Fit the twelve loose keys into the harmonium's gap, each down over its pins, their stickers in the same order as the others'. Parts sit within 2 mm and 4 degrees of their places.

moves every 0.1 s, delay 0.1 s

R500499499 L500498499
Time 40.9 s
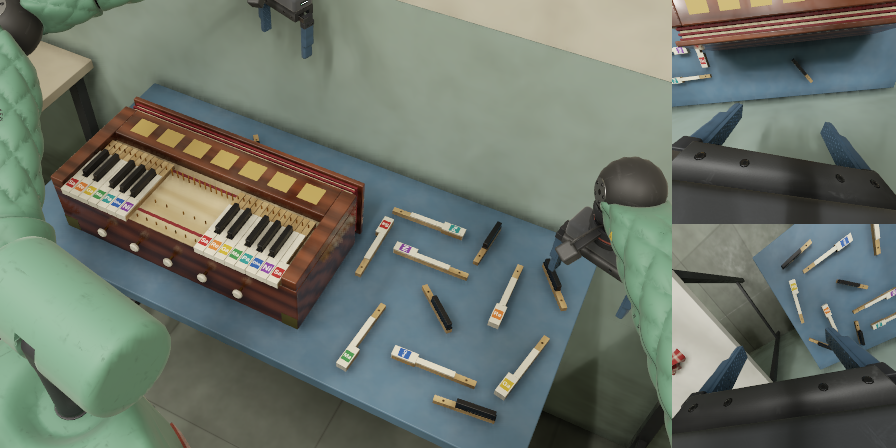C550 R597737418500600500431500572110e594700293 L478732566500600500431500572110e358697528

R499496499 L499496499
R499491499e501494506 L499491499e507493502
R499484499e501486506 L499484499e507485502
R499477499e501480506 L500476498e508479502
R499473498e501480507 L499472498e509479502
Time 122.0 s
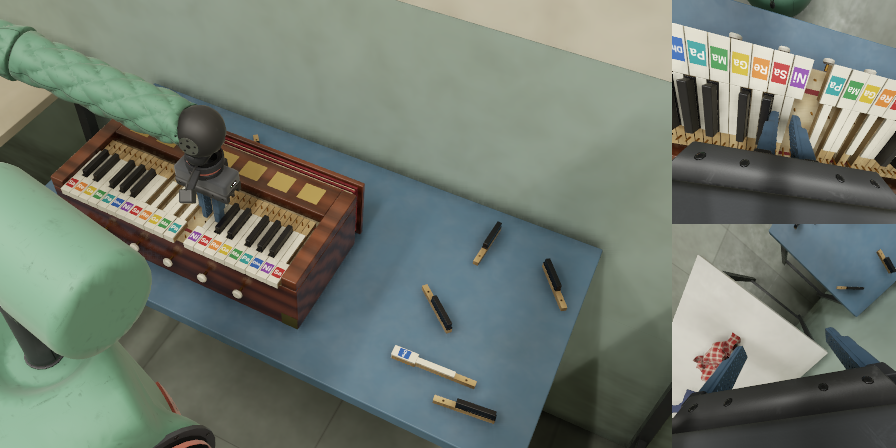C550 R639706403499600500460500592110e594674286 L445777489500600500412500547017e326697524

L499487499
L500482499
L501481498500501500513e506489501
L509487494500504500500
L519495488500508500500
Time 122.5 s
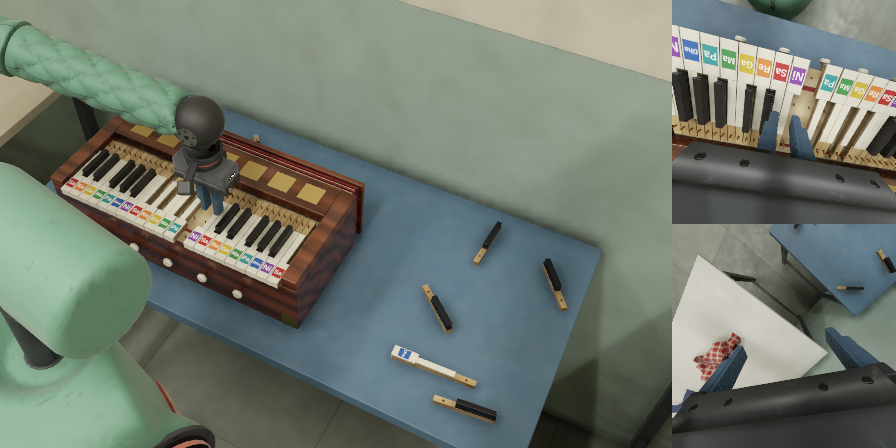C550 R639706403499600500460500592110e594675286 L445770489500600500412500548017e327694524

L534499480500514500500
L546499472500519500500
L554498467500522500500e587472519
L556499464500524500500e591475514
L559498463500526499500e593480508
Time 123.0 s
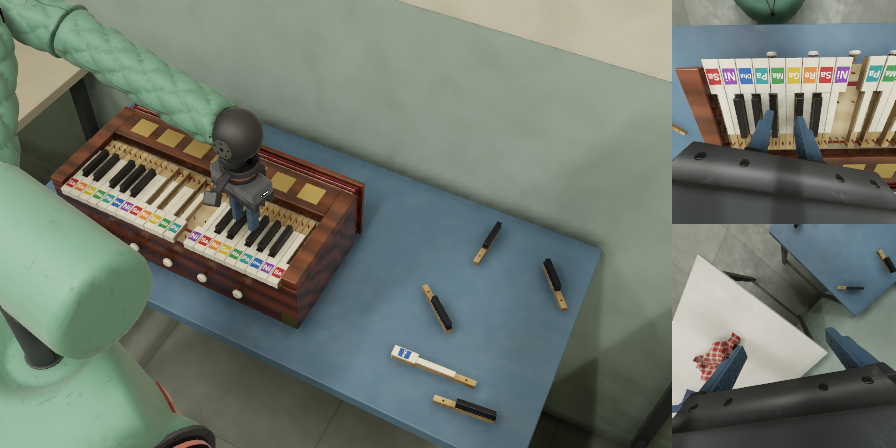C550 R639706403499600500460500592110e594674286 L468769476499600500432499573030e365681533

L559499463499526499500e590487502
L560498462499526499500e590491496
L560499463499526499500e585497492
L560499464500526499500e581500488
L561499463500526499500e580502483
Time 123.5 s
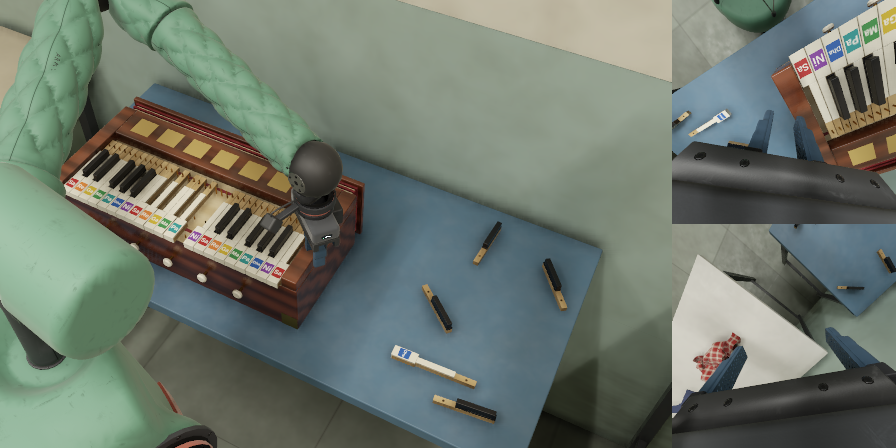C550 R639706403499600500460500592110e594674286 L500769456499600500474500596030e411675530

L560500464500525499500e575505480
L560503464499526499500e572510477
L559511464499526499500e571517474
L557521465500525499500e568525473
L550532471500521499500e560531474
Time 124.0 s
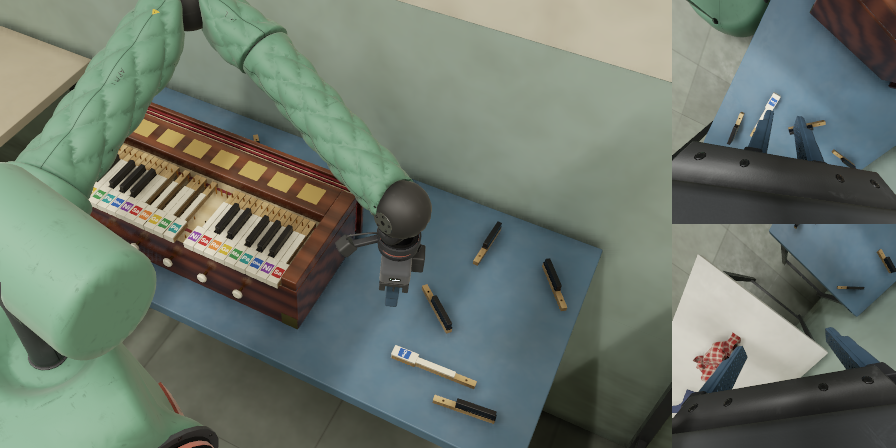C550 R639706403499600500460500592110e594674286 L533773436499600500521500598030e449680517

L541541476500518499500e550535477
L526546485500512499500e537538483
L512546493500506499500e523537491
L503540499e514531495
L499531501e508522497
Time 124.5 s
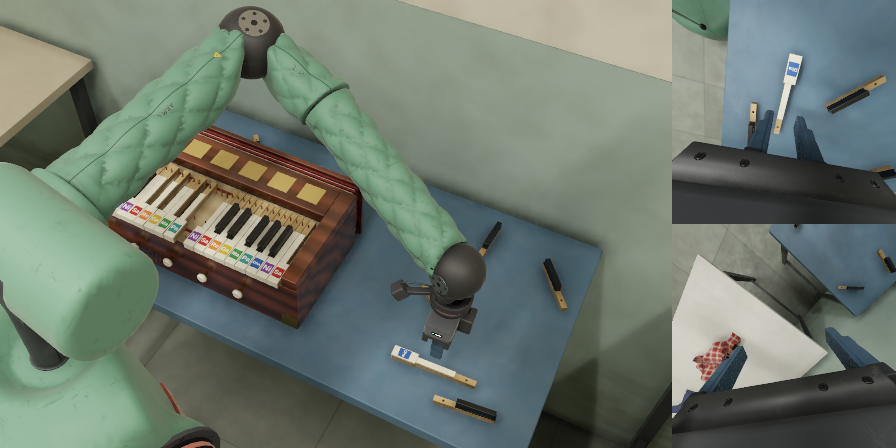C550 R639706403499600500460500592110e594674286 L549796427499600500543501590030e466695509

L498519501e505515498
L499509501e503511499
Le503508499
hold
hold
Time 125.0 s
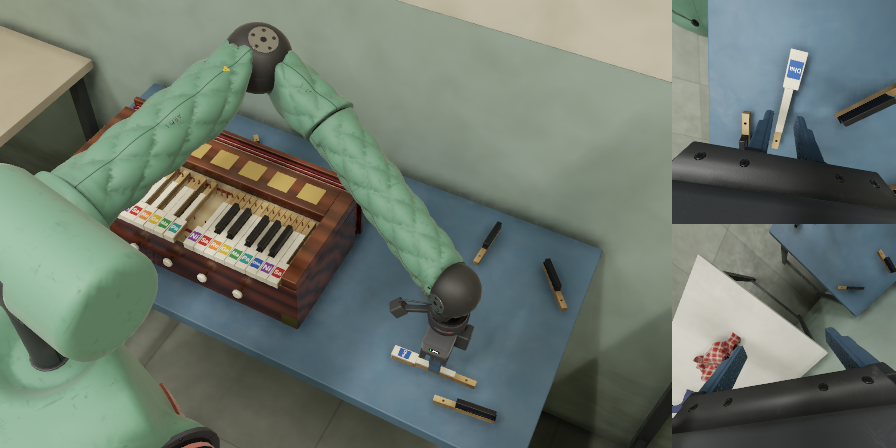C550 R639706403499600500460500592110e594674286 L549804427500600500543500590030e467698509

hold
hold
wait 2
L498498501
hold
hold
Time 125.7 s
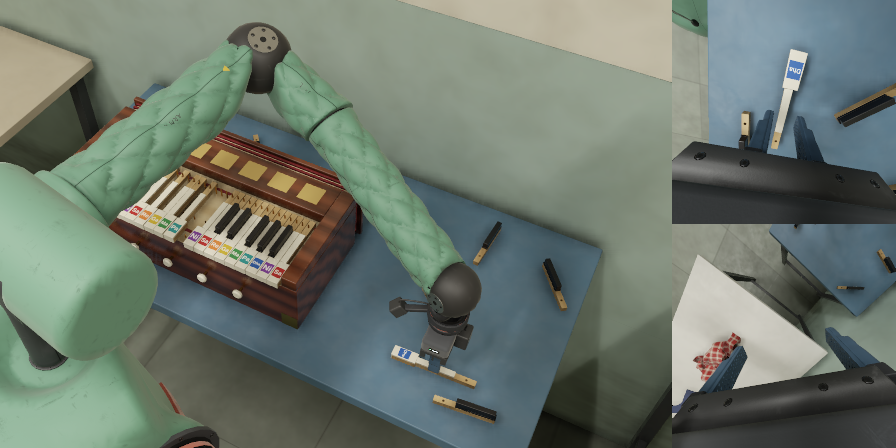C550 R639706403499600500460500592110e594674286 L549803427500600500543500590030e466698509

hold
L497506500
L495512500
L496513500
L498509500
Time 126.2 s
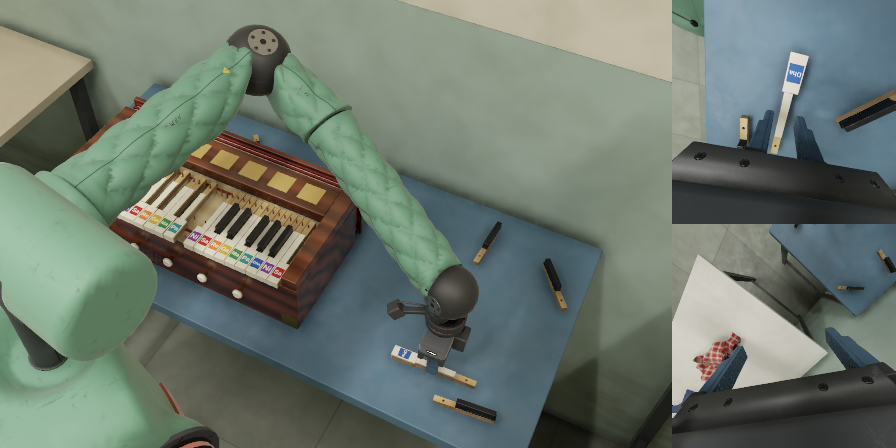C550 R639706403499600500460500592110e594674286 L547807427499600500543500590030e466701509

L499506500
L499503500500499499470
hold
L499499500500500500500
hold
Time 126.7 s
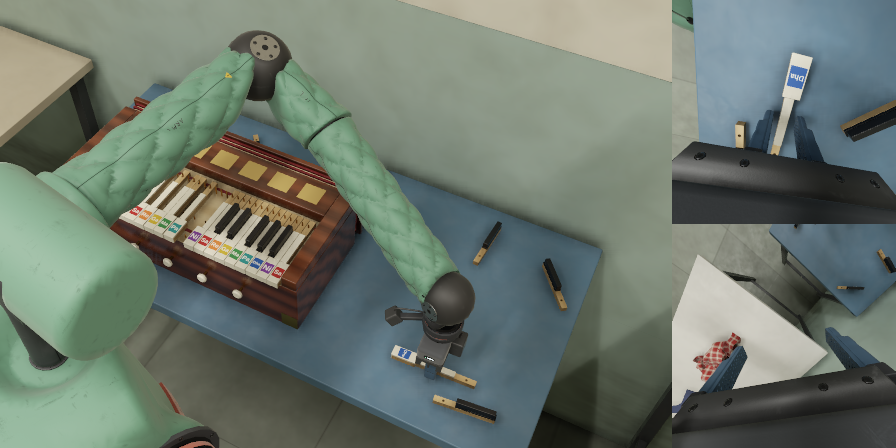C550 R639706403499600500460500592110e594674286 L547810427500600500542500591012e467703509

hold
hold
L499498500
L498494500
L498487500
L498473501e498486500
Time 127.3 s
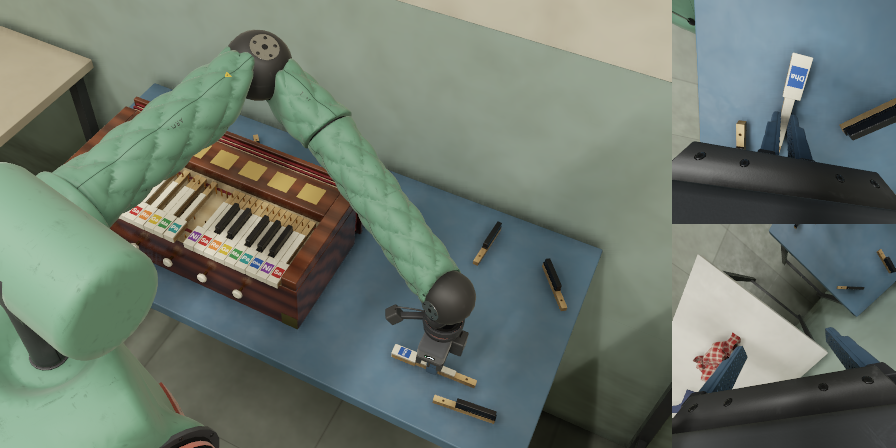C550 R639706403499600500460500592110e594674286 L547808427500600500542500591011e466701510

L495460502500498500500e494479502
L484451508500494500500e482474509
L472448516500489500500e469471516
L457448526500484500500e454471523
L446448533500479501500e440471528
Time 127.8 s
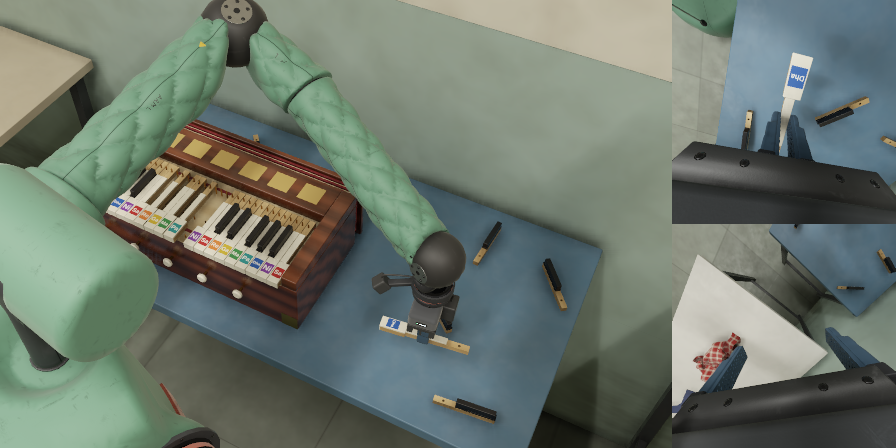C550 R639706403499600500460500592110e594674286 L537784434501600500528500596011e451685517

L439455537500476501500e433475527
L437465538500475501500e428480525
L438480537500475501500e429491522
L437490538500475501500e426499520
L437498539500475501500e425505517
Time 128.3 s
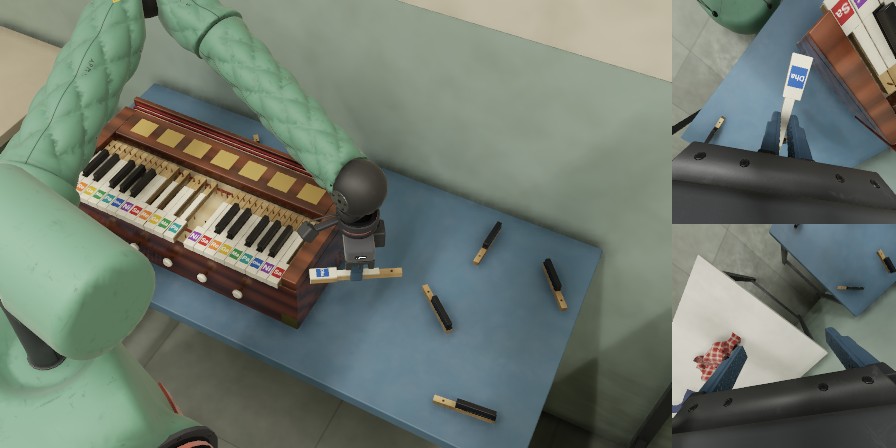C550 R639706403499600500460500592110e594674286 L504768454501600500483500599011e411675530

L437500539500475501500e423508513
L436499539500474501500e419511508
L436499538500475500500e414515503
L438499537500476500500e415518497
L440500536500476501500e419522492
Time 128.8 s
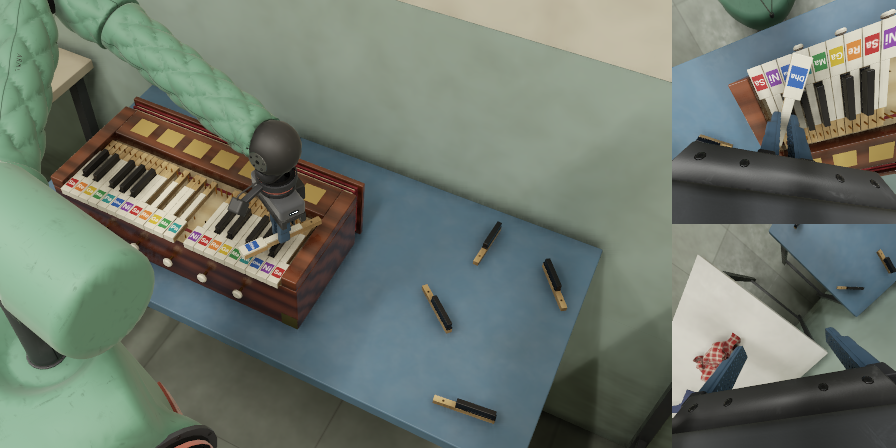C550 R639706403499600500460500592110e594674286 L472768474501600500442501581011e364681533

L442500536500476501500e419526487
L443500535500477501500e423528481
L448500531501480501500
L454500527501482501500
L468499519500487501500
